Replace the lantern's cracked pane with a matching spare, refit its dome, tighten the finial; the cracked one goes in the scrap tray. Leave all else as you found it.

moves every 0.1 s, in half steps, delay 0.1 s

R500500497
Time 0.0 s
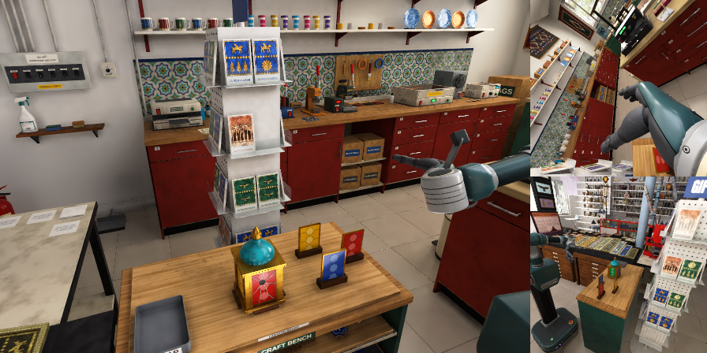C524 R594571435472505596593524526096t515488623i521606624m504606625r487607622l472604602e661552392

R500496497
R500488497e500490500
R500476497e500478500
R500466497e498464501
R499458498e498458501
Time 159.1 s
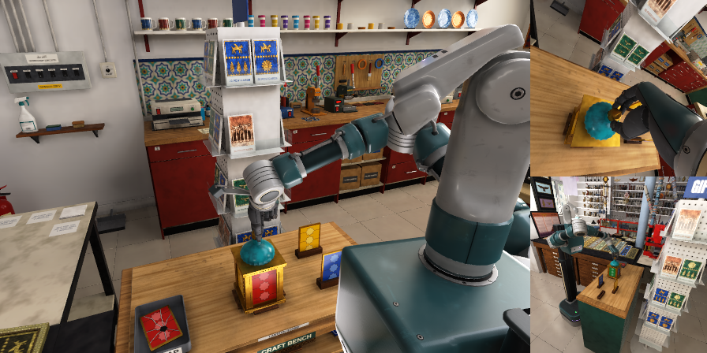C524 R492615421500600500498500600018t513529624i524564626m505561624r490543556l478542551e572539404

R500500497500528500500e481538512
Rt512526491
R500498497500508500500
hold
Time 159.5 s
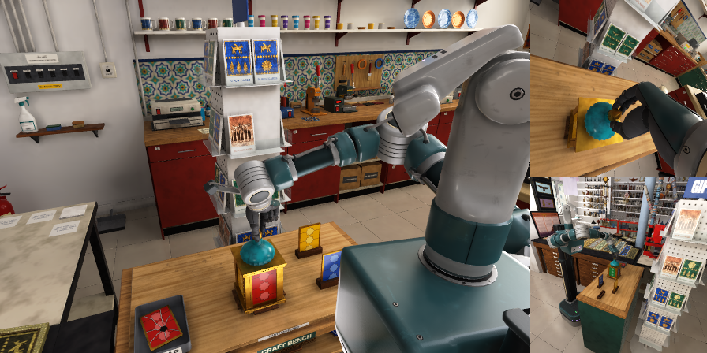C524 R492615421499600500515500599019t513529624i523564626m505561624r490543556l478542551e569545407

R498500497
Rt509520494i498486496m500494498
R498498497t503507499i499495499m500498500e498512504
Rt500499500i500501500m500501500e501516507
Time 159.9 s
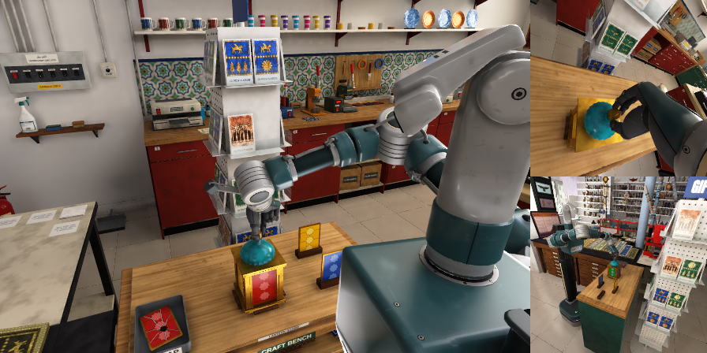C524 R493615421499600500516500599018t514529624i523564626m505560624r490543556l478542551e569546406

R496498498t500498500m500501500
Rt501498500i500501500m500502500
Rt501498500i500502500m500502500
R499496498t501495500i500506500m500507500r500499501l500499501
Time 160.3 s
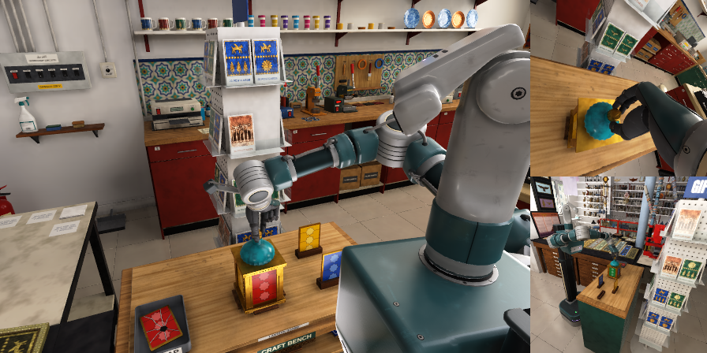C524 R492615421499600500516500599023t514526624i523566626m505562625r490543556l478542551e569547407

R500478497t501490500i500511499m501514500r500499502l500498504e504508505
R500458497502498499500t501487500i500514499m501519500r500498506l500499503e511512507
R507448499504494502500t500487500i500513499m501516500r500499504l501499506e520510510
R516446500507490505500t500492500r500497504e535494508
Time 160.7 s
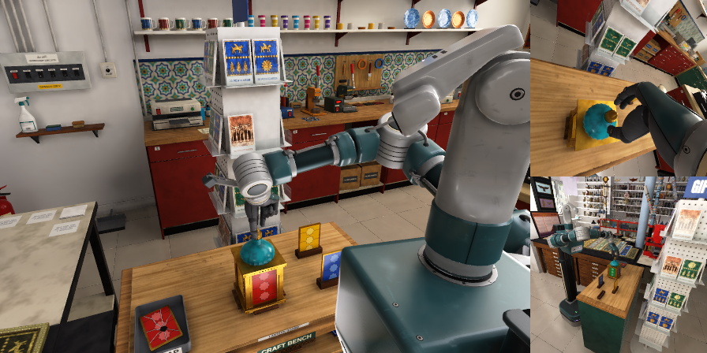C524 R492609421500600501515499599048t515515624i523578625m506579625r490541560l478540554e570548408

R528452503513482510500i500504500r500498503l501499504
R538460503520474512500r500499503l500500502
R542468505523470513500r500500502
R541472504524468511500r500500502l500500501
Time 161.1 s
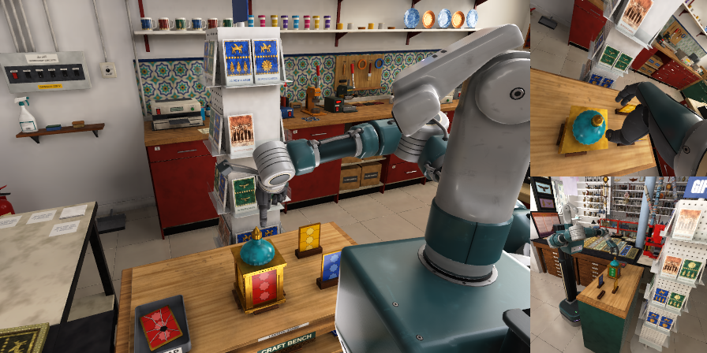C524 R498600422492599510501490599060t515509624i524585625m506584625r490539564l479539559e580546410

R538478503526470510500r500500502
R538480503526470510500r500501501
R537480504525470509500r500501501
R539480505526470507500
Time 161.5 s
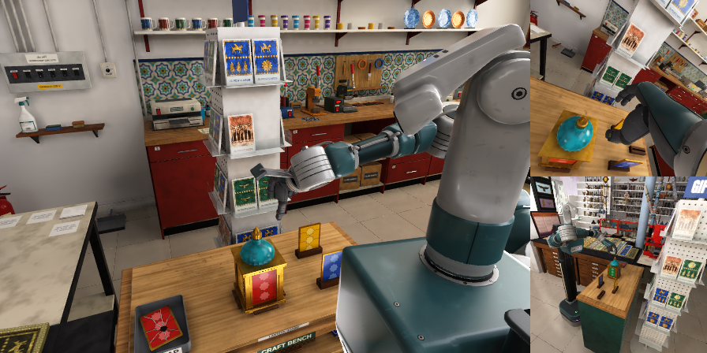C524 R506595424480595525481471594060t515509624i524585625m506584625r490540565l478539560e597544411

R542482505528472506500e585506489
R543482507529474505500
R542482508525476503500
R538484506520482502500
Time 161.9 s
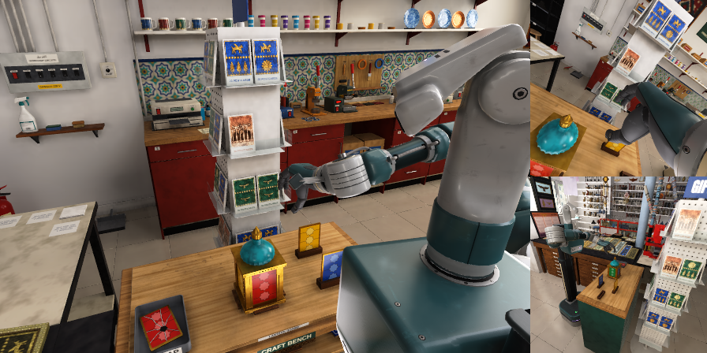C524 R514591426470587538465453581060t515509624i524585625m506584625r490540566l478539560e615546409

R524492504511490501500
R507498499
hold
hold
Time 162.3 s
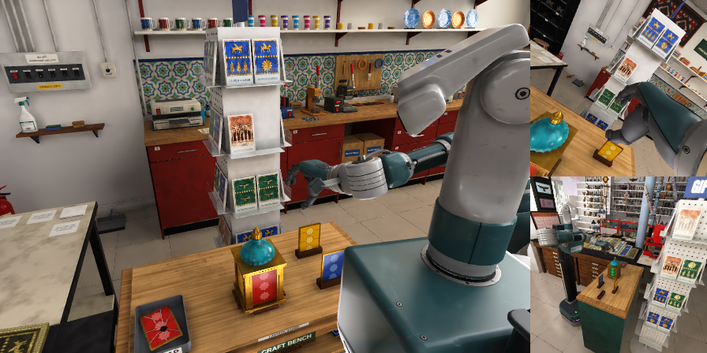C524 R519589427467584542460447575060t515509624i524585625m506584625r490540566l478539560e625548406

hold
hold
R498498497
R496498498
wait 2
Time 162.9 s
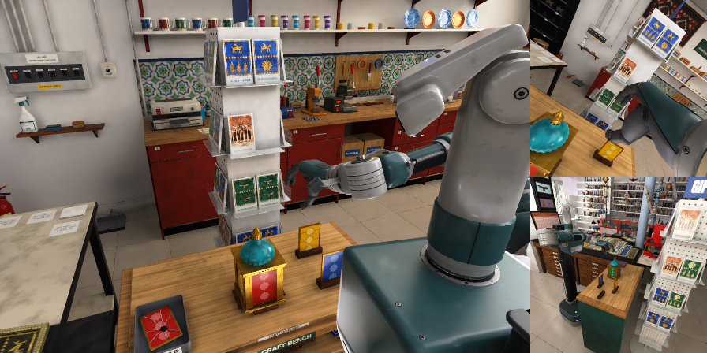C524 R518589427467585542461447575060t515509624i524585625m506584625r490540566l478539560e625548407

hold
hold
hold
hold
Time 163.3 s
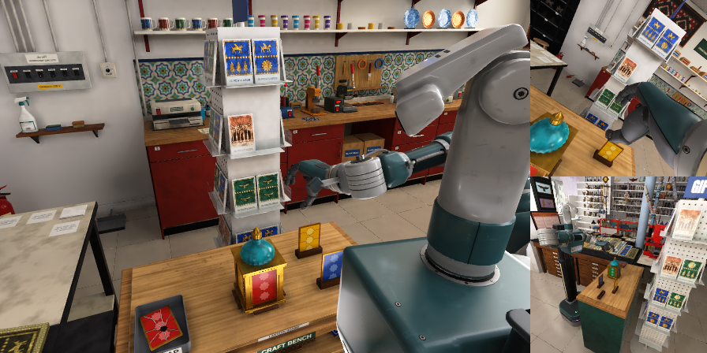C524 R518589428467585542461447575060t515509624i524585625m506584625r490540566l478539560e625548407

hold
hold
hold
hold
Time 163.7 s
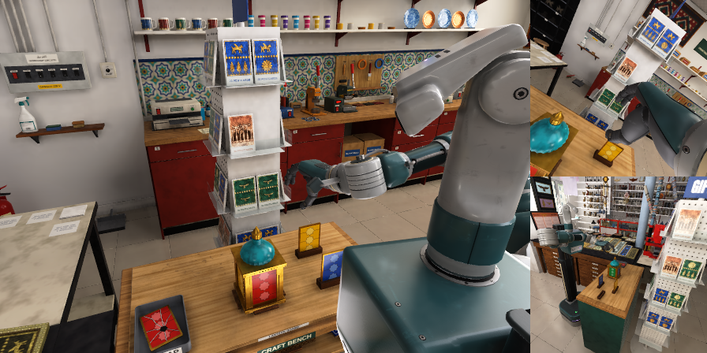C524 R518589428467585542461447575060t515509624i524585625m506584625r490540566l478539560e625548407

done
